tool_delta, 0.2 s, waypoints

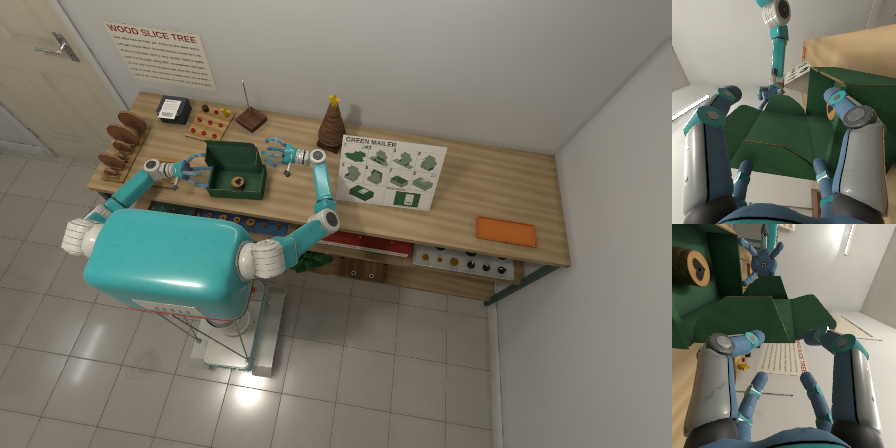R -226 1181 913, -98 0 19, 12 -78 62, 60, tips 0 -36 123, 37 0 123, 0 37 123, -36 0 123. L -488 1253 855, 100 -8 -4, 3 70 -71, 114, tips 0 62 124, 64 0 123, 0 -65 123, -62 0 124. Base. Camera 2176, 4 90 44, 100 -5 0

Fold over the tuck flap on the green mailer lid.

R500500500500500500501t500501500i500500500m500500500r499500500 L499500500499499500512t500515497i509500500m500492500r483500497 B500500500
